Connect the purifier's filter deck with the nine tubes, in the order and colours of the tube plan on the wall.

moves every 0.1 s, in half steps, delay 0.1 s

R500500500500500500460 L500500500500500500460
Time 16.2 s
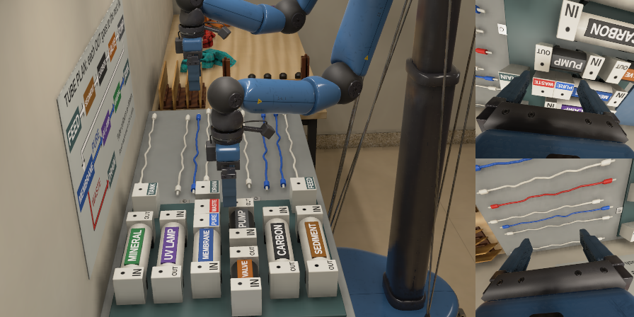C529 R469658647500600500502500400094e535624684 L492683542500600500502500400094e558636585

R495504503500498500460 L498498506500502500460
R488510505502496501460 L496498513498506499460
R479518517508492502500 L494496528497514497460
R468526533512488503500 L488492542493522496460
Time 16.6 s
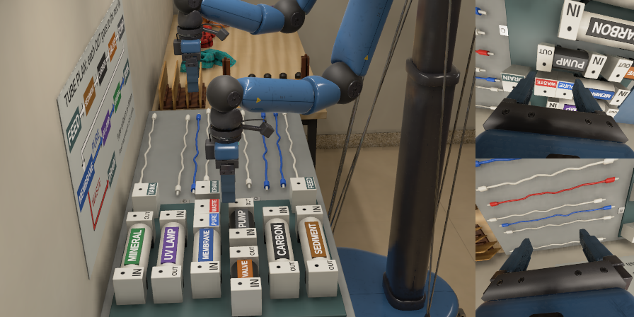C529 R466661649499600503506503400078e534624684 L492682545501600499497499400060e559637587

R464530548516482502460 L485492554491526495469
R465526559521476500465 L483492560493528496500
R474520565523474498500 L483490562493528494500
R482514564523474498500 L483490560491528493500
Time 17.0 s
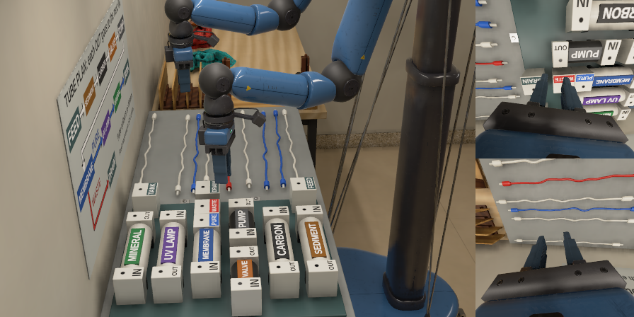C529 R459667661498599517522517404029e531622685 L488680558504600492476493403029e558637592

R491512564524474496500 L483492560491530495500
R495510563525474492500 L483492562493530496500
R497508562524474490500 L482490564493528496500
R499506562524476490500 L480490563490528497500
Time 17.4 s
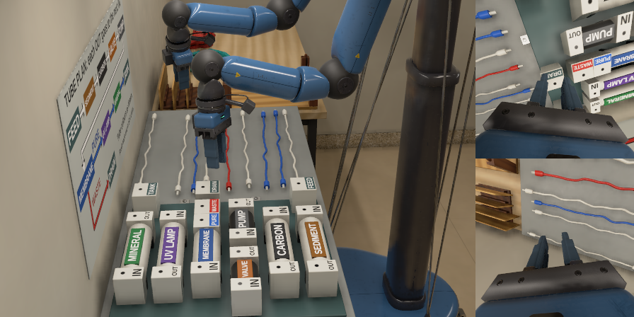C529 R457669675498594534543532415029e531622687 L484678572505599484454488412029e558638597

R501506565522476487500 L480490565490528497500
R503504565523476486500 L480490565491530495500
R505502566523478486500 L479490567491530495500
R507502564521478483500 L481490567492528498500
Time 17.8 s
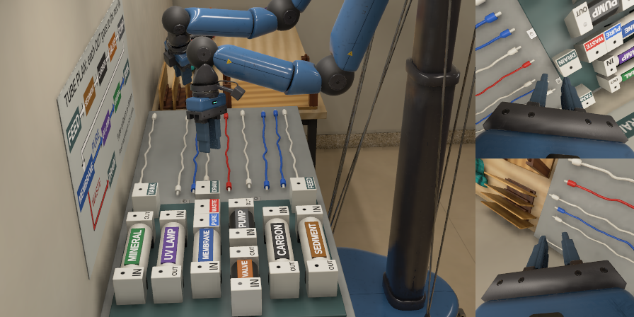C529 R458670689500587550561540431029e532624690 L479676587503597475435483426029e555637602

R508504567520478481500 L481490567492528498500
R508504567520478481500 L479490567490528497500
R510502569520480479500 L479488569490530497500
R511500572519480478500 L479488569490530497500
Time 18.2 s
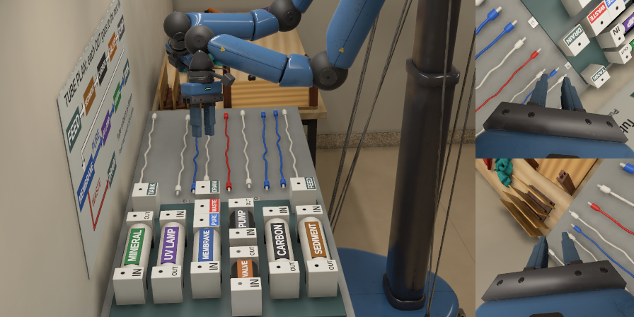C529 R459671703503579561575539446029e533625693 L475674600499595469422480441029e553636606

R513500572517480476500 L479490567490528497500
R515500573517482476500 L479488567490528497500
R515500575517484476500 L479488567490528497500
R514500577518484474500 L479488567490528499500
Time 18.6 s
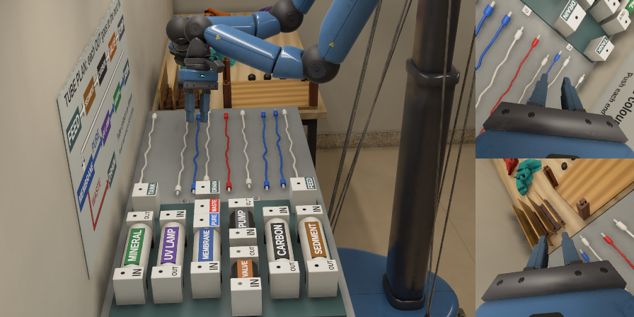C529 R462671719507569572588529463029e535627697 L470672615494592462410478462029e549634613

R516500577518484474500 L477490566490530499500
R518500578516484473500 L477490566490530499500
R516500577514484473500 L480488565490528499500
R515500573513486475500 L481490561490526499500
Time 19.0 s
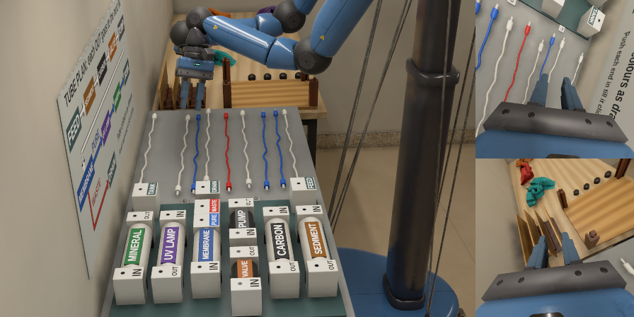C529 R466671739511557582597511479029e538630703 L465669632484589456404477488029e545630622

R513500558510490478500 L484492550494520500500
R510500538508494486500 L489494532496514501500
R505498520504496493500 L495496517498508499500
hold
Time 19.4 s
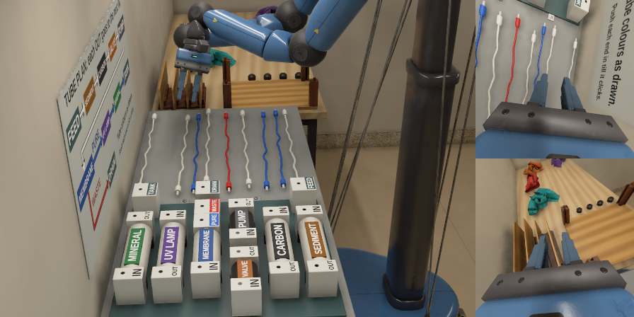C529 R468672748513550585599501484029e539631706 L462668640479587455403477500029e543628626

L500500500
hold
hold
B499504503
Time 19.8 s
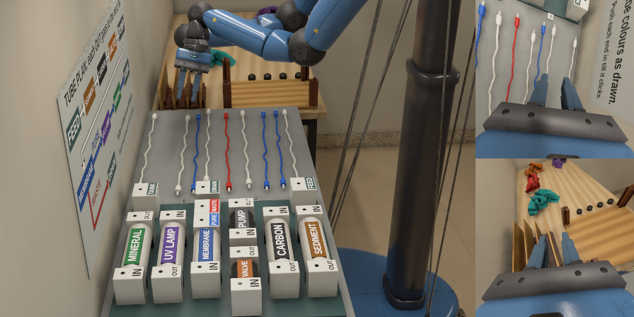C529 R468671748513550585599500485029e539631706 L462668640479587455403477500029e543628627

B496513510
B493524520
L503498488 B489534528
B487541533
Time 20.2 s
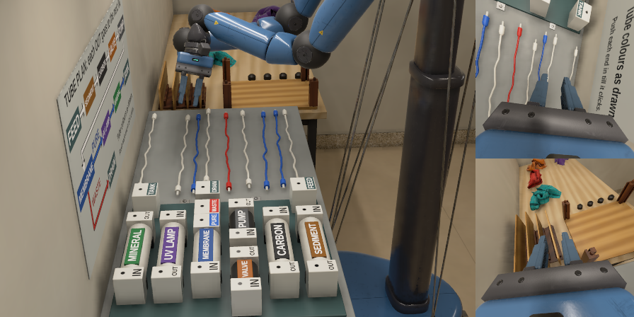C529 R466672737510551585599500489029e540631699 L465668629482586453403477496029e545628620

B486544534
B487541532
B489533527
B493522519
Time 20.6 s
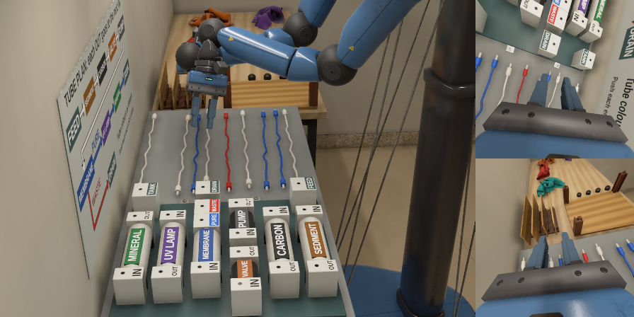C529 R467671701501550587600500499029e542631673 L476668593486587453404477486029e556628595

B497511510
hold
hold
hold
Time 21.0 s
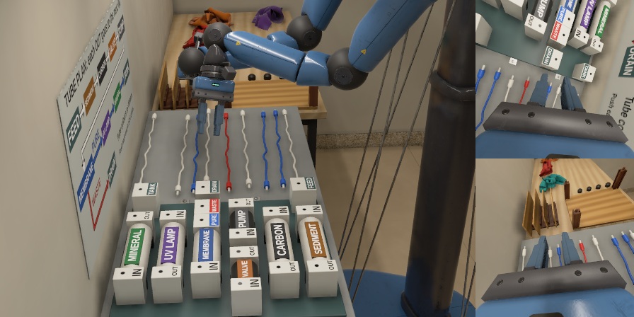C529 R467671694498550586600500502029e544631664 L479668586487587452404477483029e561628587

hold
hold
hold
hold
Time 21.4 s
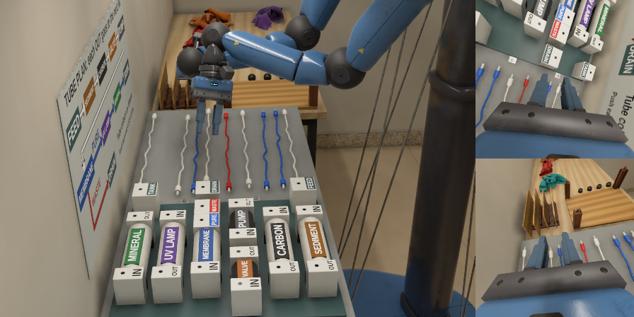C529 R467671694498550586600500502029e544631665 L479668586487587452404477483029e561628587

hold
hold
R499502502 L499502502
R500508500e500510500 L500508500e500510500
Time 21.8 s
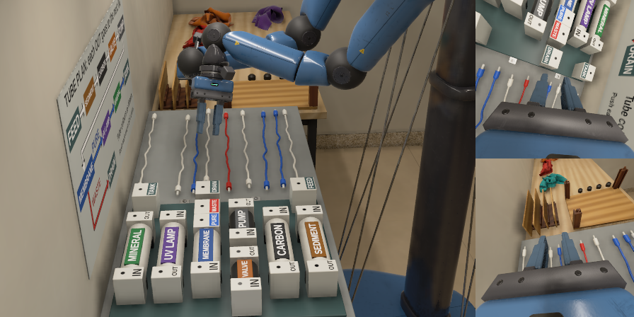C529 R466672694498550586600500502029e544631665 L479668587487587452404477483029e561628587

R501522498e500524500 L501522498e500524500
R501536498e500536500 L501536498e500536500
R500546500e500540500 L501548498e503542499
R500550500e500540500 L500550500e503542499
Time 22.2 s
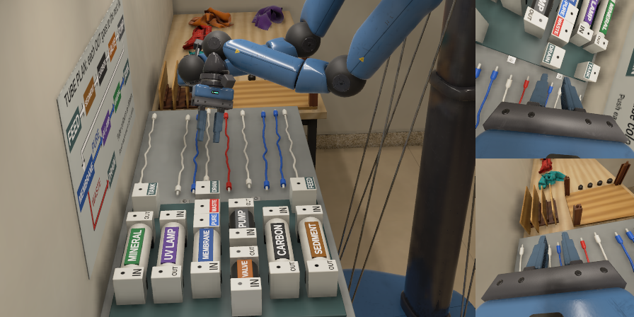C529 R466679694498550586600500502029e544638665 L479676586487587452404477483029e561635587

R500544500e500540500 L499542502e500540500
R500540500e500540500 L499538502e500540500
R500540500e500540500 L502540501e500540500
R500538500e500540500 L503540499e500540500
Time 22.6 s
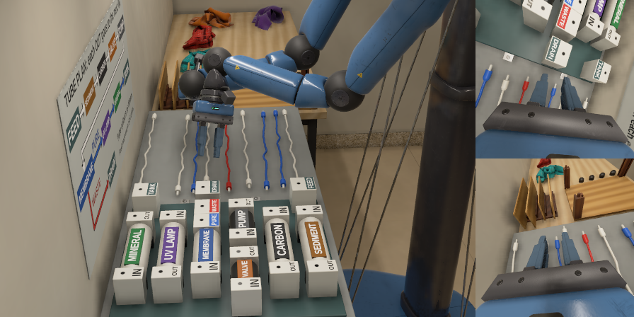C529 R466689694498550586600500502029e543647665 L479686587487587452404477483029e561644587

R500536500e500540500 L500538500e500540500
R500538500e502540501 L500538500e500540500
R500532500e502540501 L500530500e500540500
R502518501e502534501 L500516500e497530501
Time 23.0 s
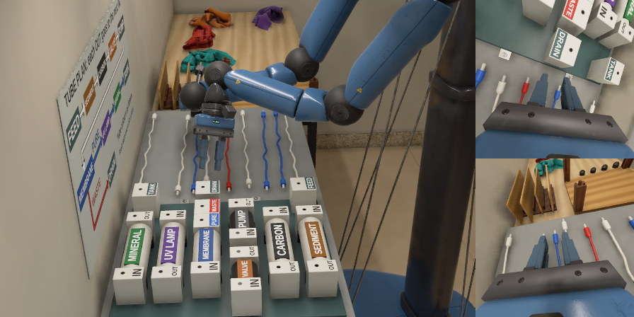C529 R466697694498550586600500502029e543654665 L479693587487587452404477483029e561651587

hold
hold
hold
hold
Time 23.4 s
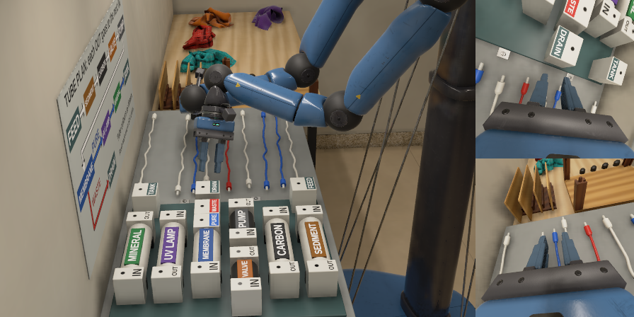C529 R467698694498550586600500502029e544658665 L479694587487587452404477483029e561655587

hold
R497508507
R496518518
R494530531
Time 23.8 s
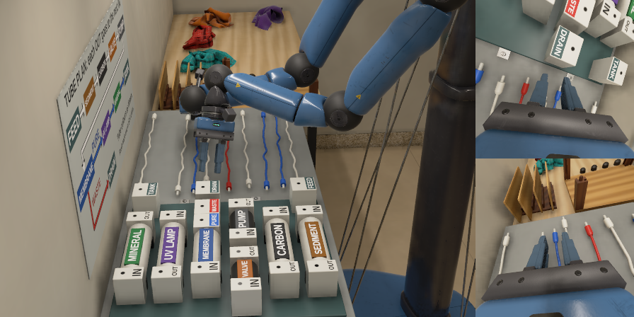C529 R466700696499550586600500502029e543658665 L479695587487587452404477483029e561655587

R494538537500498500500
R497536534
R500528524
R499518515
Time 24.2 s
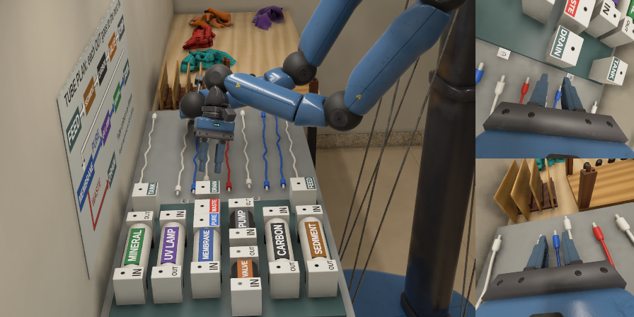C529 R465708703498550586600500502029e542657668 L479695587487587452404477483029e561655587

R500510509
hold
hold
R500500500500500500471
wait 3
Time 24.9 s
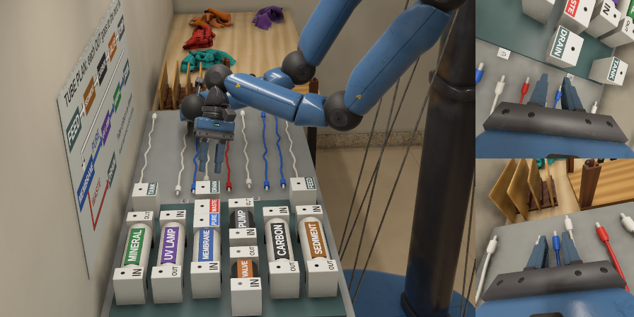C529 R465709705498550586600500503029e542657668 L479695587487587452404477483029e561655587

hold
hold
hold
R503492499
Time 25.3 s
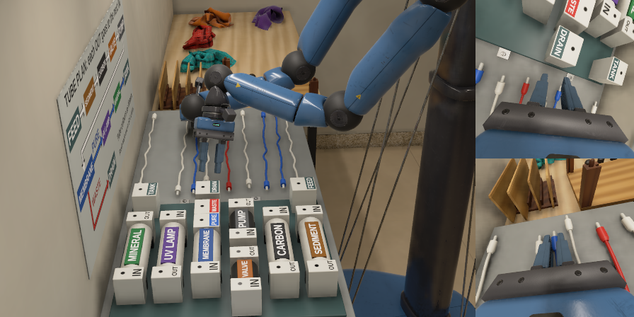C529 R465709705498550586600500503013e542657668 L479695587487587452404477483029e561655587

R503484499
R501478498496502505500
R501474498491504509500
R501476498485506513500
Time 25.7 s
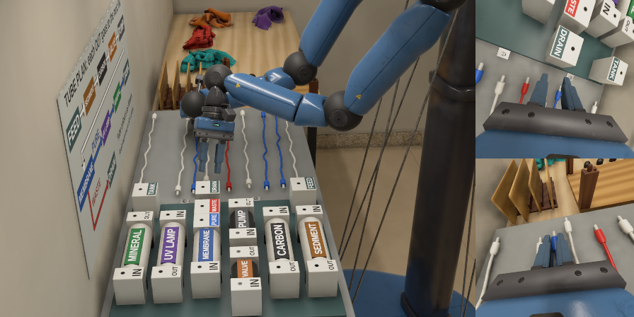C529 R465706704498551586600502502013e543658668 L479695587487587452404477483029e561655587

R502482496480508519500
R502484496476510522500
R502486496475510521500
R500486496475508521500
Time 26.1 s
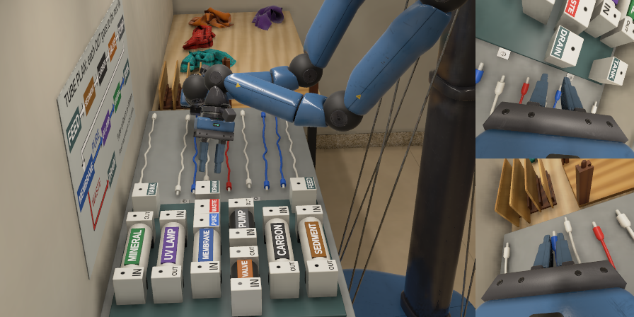C529 R465702704495563577599515495013e547660670 L479695587487587452404477483029e561655587

R503486495476510522500
R503488495476510522500
R502486496474510523500
R502486496474510523500
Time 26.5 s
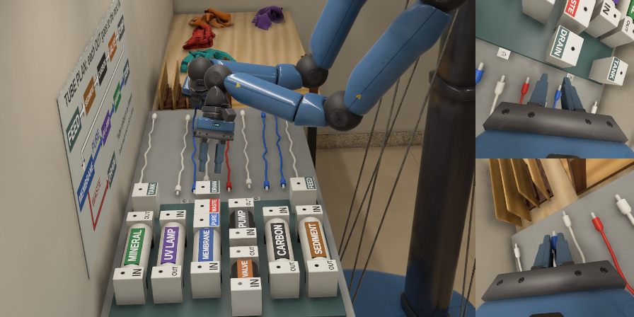C529 R466699702487577563593531482013e553663673 L479695587487587452404477483029e561655587

R501486494475508521500
R503488495475508521500
R502486496474510523500
R502488496475510521500
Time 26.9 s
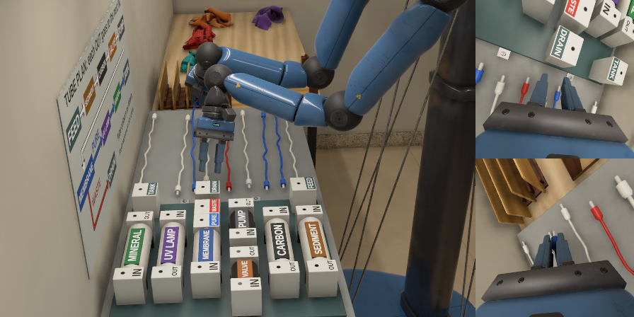C529 R466695701477585548585541468013e558664676 L479695587487587452404477483029e561655587

R502488492475508521500
R502488487473508516500 L498500504
R501488483471508510500 L497500507
R500488476468504507500 L492500512
